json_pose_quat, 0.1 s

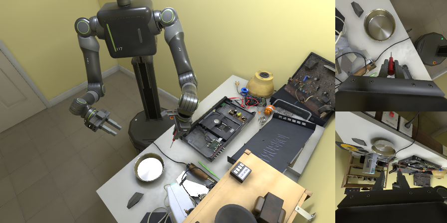R 598 -51 191, 34 79 -51, -94 27 -19, 35. L 628 234 170, 3 -29 -96, -98 -18 2, 16. Camera 1127 253 846, -70 -6 -72, 0 100 -9
{"right": {"position": [0.598, -0.051, 0.191], "rotation": [0.441, -0.559, 0.666, 0.225], "gripper": 0.035}, "left": {"position": [0.628, 0.234, 0.170], "rotation": [0.103, 0.759, -0.633, 0.106], "gripper": 0.016}}

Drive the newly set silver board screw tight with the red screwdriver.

{"right": {"position": [0.598, -0.050, 0.191], "rotation": [0.441, -0.559, 0.665, 0.225]}, "left": {"position": [0.624, 0.294, 0.169], "rotation": [0.075, 0.876, -0.472, 0.064], "gripper": 0.000}}
